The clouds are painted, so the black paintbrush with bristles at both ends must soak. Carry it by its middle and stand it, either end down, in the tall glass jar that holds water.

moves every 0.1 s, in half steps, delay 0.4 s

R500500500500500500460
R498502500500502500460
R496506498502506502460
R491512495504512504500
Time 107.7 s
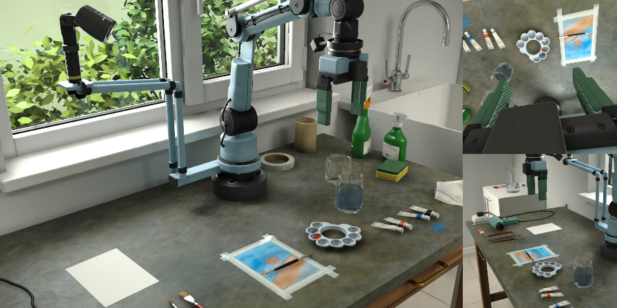C522 R557584505500600500421500438094

R487516491504516504500
R481524488507524505460
R476530485511530505500
R476534483513534505500
R474536483513536507500
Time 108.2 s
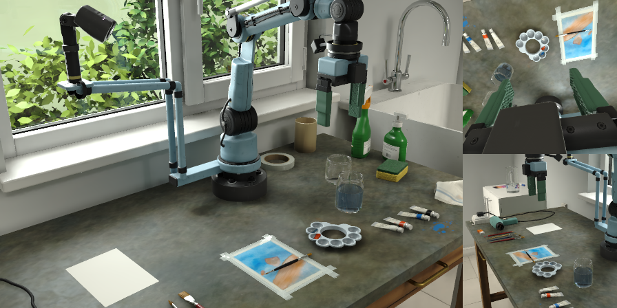C522 R555585504499600502418500443072

R474538483513534507500
R474538483513534505500
R474538481512536503500
R474536481512536503500
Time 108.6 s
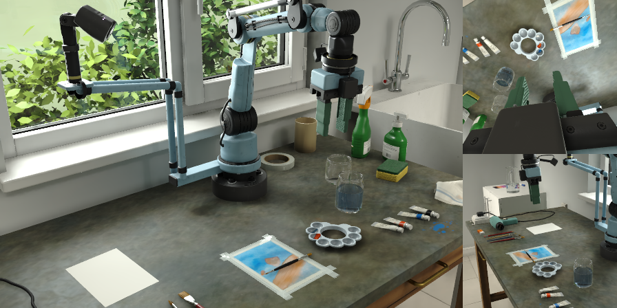C522 R551592501497599510407501463039

R474538481514534502500
R476538481514534500500
R476538481512536499500
R474540481512536499500
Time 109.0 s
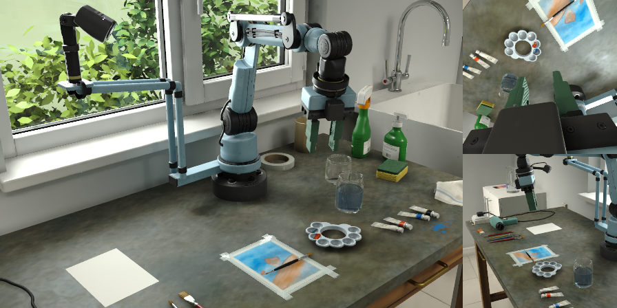C522 R545600497498598520401500487039

R474542481514536498500
R474540481514534496500
R476542481512534497500
R474544481512534497500
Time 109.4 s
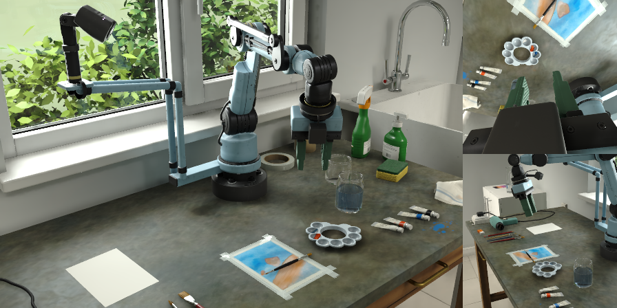C522 R540608493504596529401500513039

R474544481513536494500
R476546481513536492500
R478548480511534493500
R476550481509534493500
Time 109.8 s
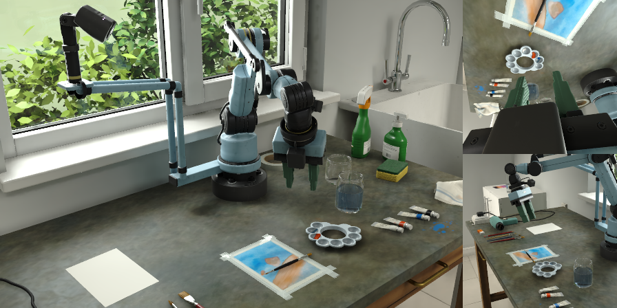C522 R534617490514592536407500537039

R476554481509536493500
R478558480509536491500
R482560486509530491500
R487560489507524493500
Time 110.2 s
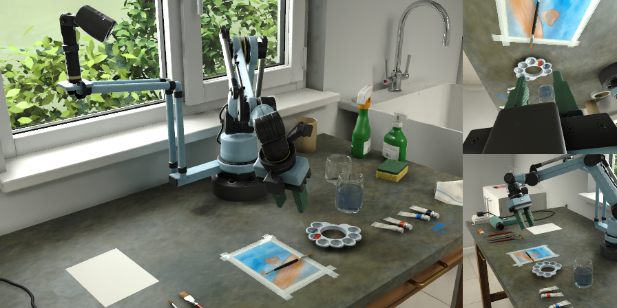C522 R529627486529588539420500560039

R493548495504516496500
R500534498
R500518502500504500500
R500508500
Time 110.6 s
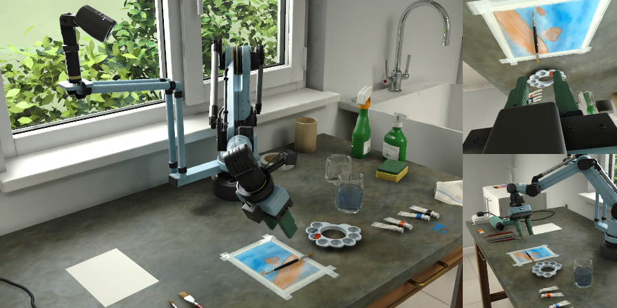C522 R525639482543583536436500577039

R500502500
hold
hold
R502506502
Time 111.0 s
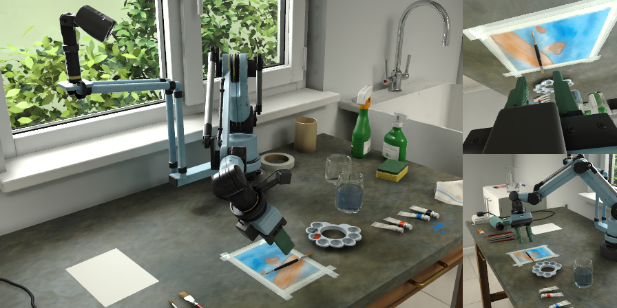C522 R524645482546582534441500581039

R504514504
R507526507
R509536509500502500500
R511540511
R513540511
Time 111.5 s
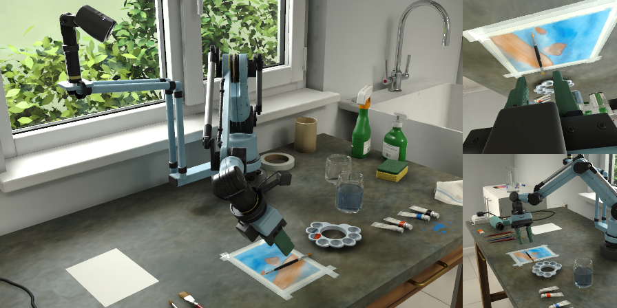C522 R525646482546582534441500581039

R511530507
R506520503500500500461
R502512502
hold
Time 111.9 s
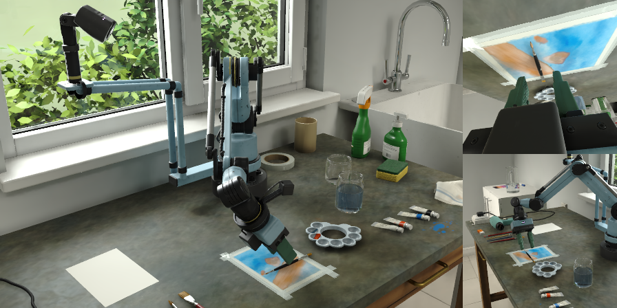C522 R527653484547582533442500581039

R500502500
hold
hold
hold
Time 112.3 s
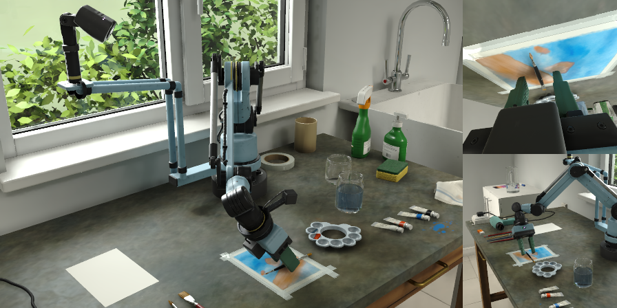C522 R528657485547582533442500581039

hold
hold
hold
R500490500498500502500
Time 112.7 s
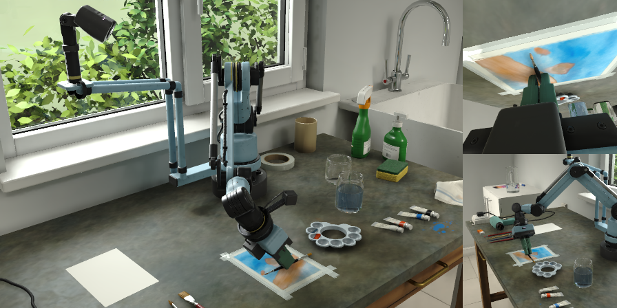C522 R528658485547582533442500581005

R502478502
R505460506495498507500
R510442513491498511500
R517426524488496517500
R526418537484494522500
R536420548481494524500
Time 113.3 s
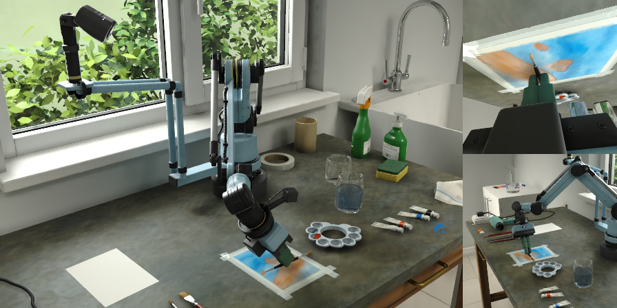C522 R528655485546583533442500581005

R541426558479494527500
R545434563479494527500
R548442567479492527500
R550448571477492527500
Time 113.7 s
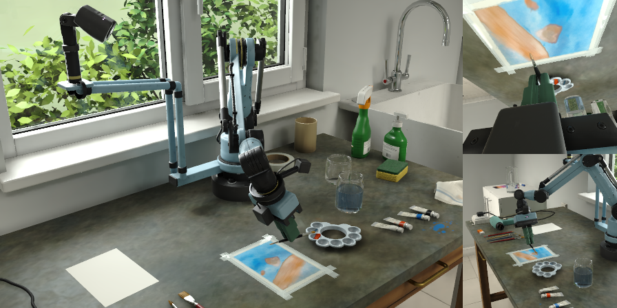C522 R532639491533591525439500579005

R553454575477492527500
R555460576477492525500
R555464578477492525500
R555468578477494525500
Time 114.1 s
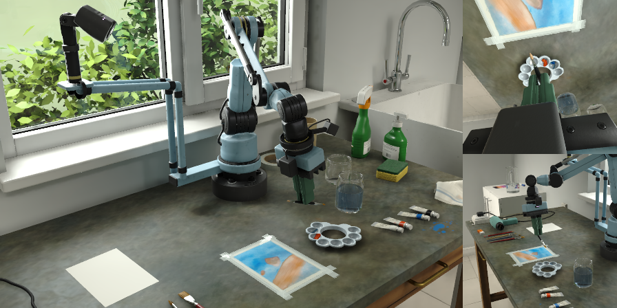C522 R542626504513599511435500576005

R557474580477494525500
R558478582476492523500
R560482584476492523500
R560488584478494521500
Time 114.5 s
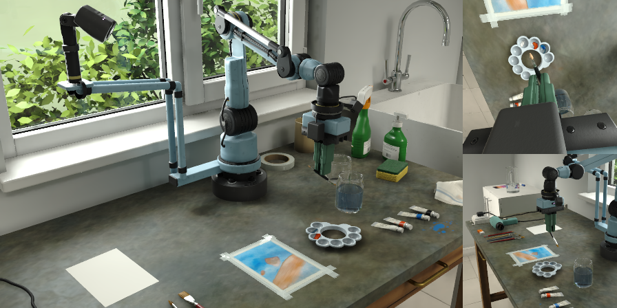C522 R554617520493600493431500572005

R557494580480494518500
R550498571484494516500
R541502558487496513500
R529504541493498509500
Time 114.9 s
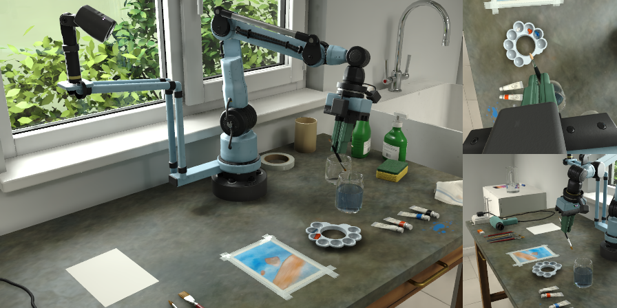C522 R566613537477594475427500569005

R519504524496500504500
R509504511
R502502504
hold
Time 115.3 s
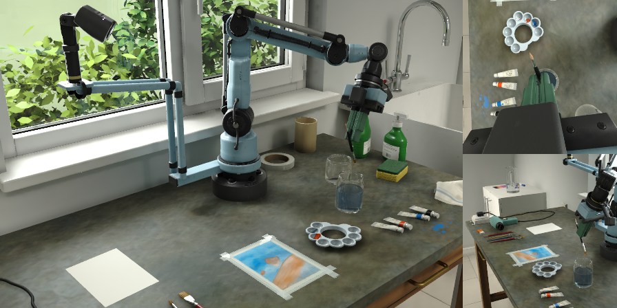C522 R576612551468588463425500566005

hold
R495502494498500502500
R491508489496500504500
R488522485494500505500
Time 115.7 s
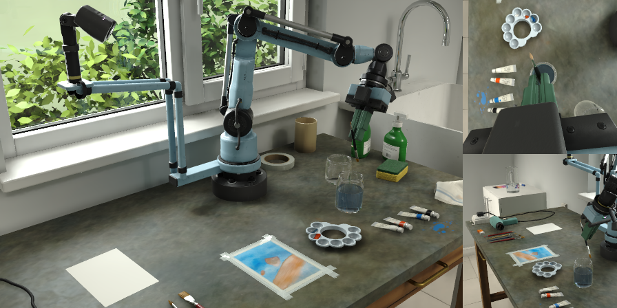C522 R577613553467587463425500566005

R488538485494500505500
R491558489494498505500
R493572495
R498574498
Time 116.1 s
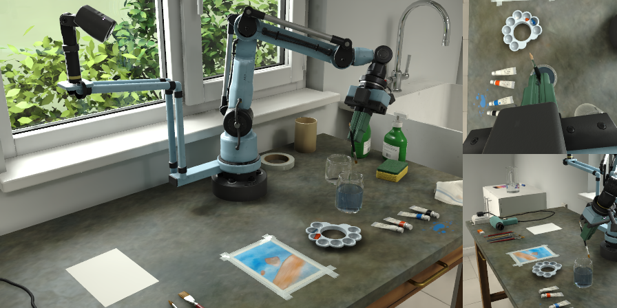C522 R576615551465585461425500566005

R500568500
R500556500
R500544500
R502530500
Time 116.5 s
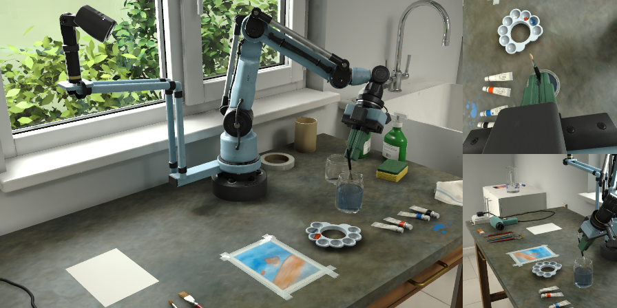C522 R574628549464583458424500565005

R502518500
R500510500
R500506500
hold
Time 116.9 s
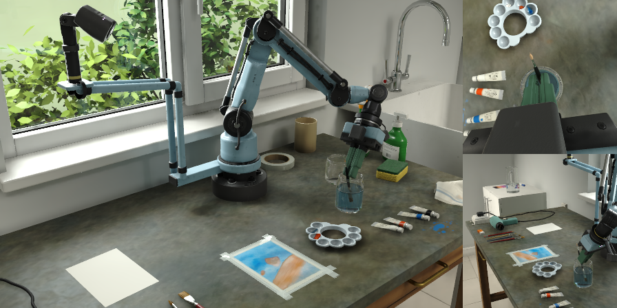C522 R574638549464584459424500565005

hold
hold
R500500500500500500510
R500500500500500500505
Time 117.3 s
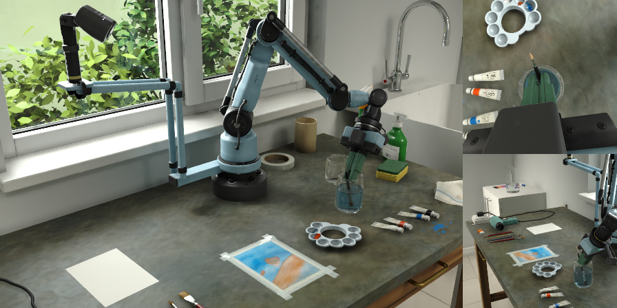C522 R574640549464584459424500565005

hold
hold
R500496500
R502490502
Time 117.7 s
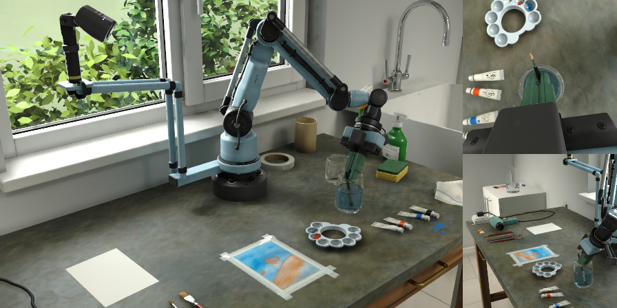C522 R574640549464584459424500565012

R505480506
R507466511502500498500
R512454515504500496540
R516442518506500495540
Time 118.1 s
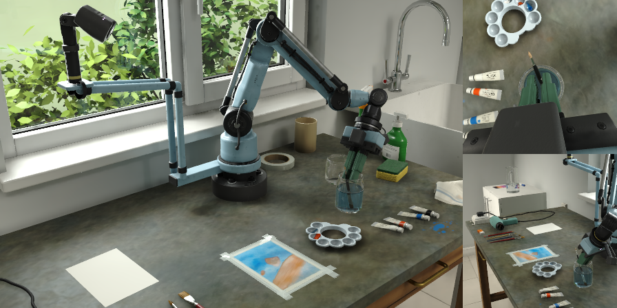C522 R575639549464584459424500565010

R519442522509500493540
R516450520509500493540
R514462517507500493540
R509476511506500495540
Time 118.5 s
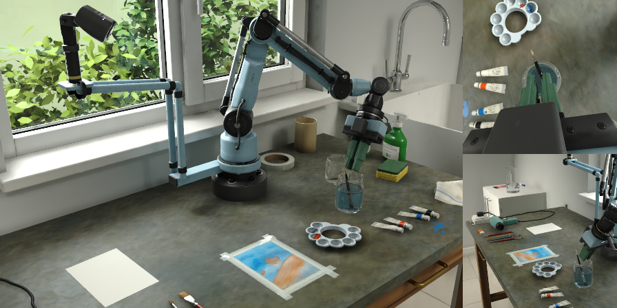C522 R577630552466585461424500566010

R505488506504500498540
R502496502502500498533
hold
R500500500
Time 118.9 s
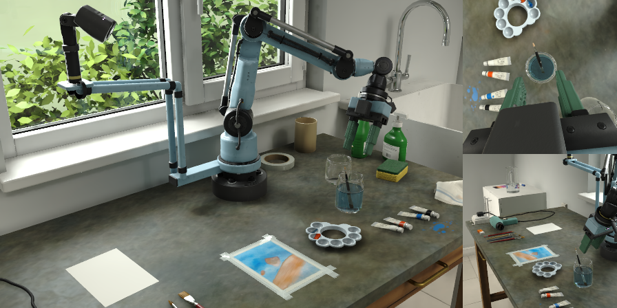C522 R580621556470589466424500566061

hold
hold
hold
hold
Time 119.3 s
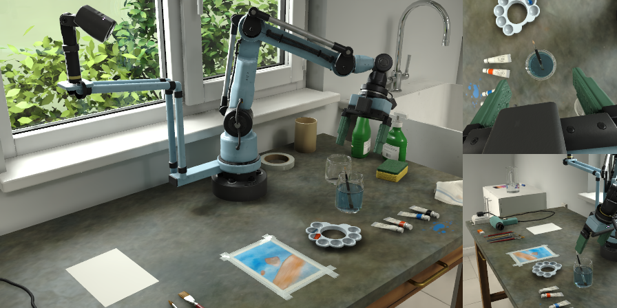C522 R580621556471590466424500566094

hold
hold
hold
hold
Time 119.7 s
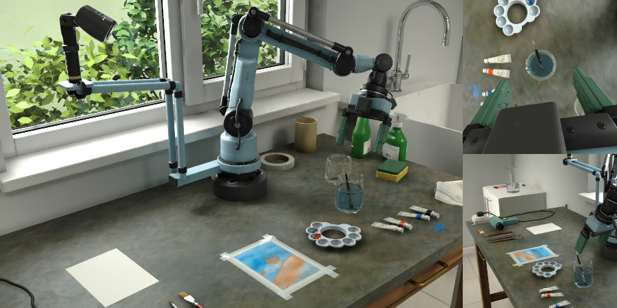C522 R580621556471590466424500566094

hold
hold
hold
hold
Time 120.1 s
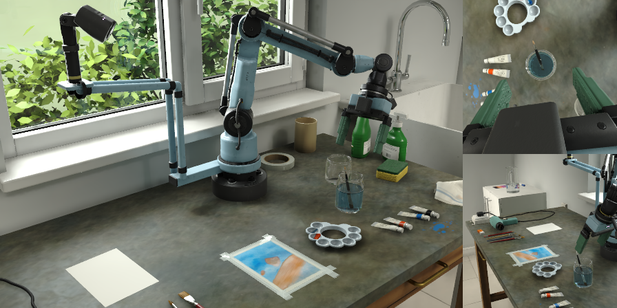C522 R580621556471590466424500566094

done
